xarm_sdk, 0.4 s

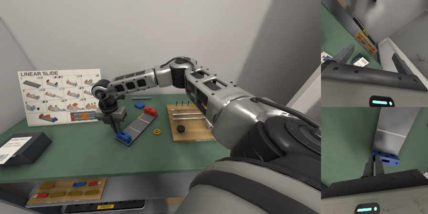R 501 -147 62, 0 0 -100, -74 -67 0, 7. L 420 262 300, 0 0 -100, 0 100 0, 110. Base. Head -43 36. Camera 104 -60 447, 59 -55 -59, -68 -73 0
right.set_servo_cartesian([501.2, -146.6, 62.1, -179.8, 0.1, -47.6])
right.set_gripper_position(55)
left.set_servo_cartesian([420.4, 261.7, 300.4, 180.0, 0.0, -179.9])
left.set_gripper_position(850)
base.move(0.0, 0.0, 0.0)
head.move(-42.9, 35.9)

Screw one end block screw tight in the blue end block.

right.set_servo_cartesian([500.6, -145.8, 63.1, -180.1, 0.4, -101.3])
right.set_gripper_position(0)
left.set_servo_cartesian([420.1, 261.7, 301.1, 180.0, 0.0, -179.9])
base.move(-0.1, 0.0, 0.0)
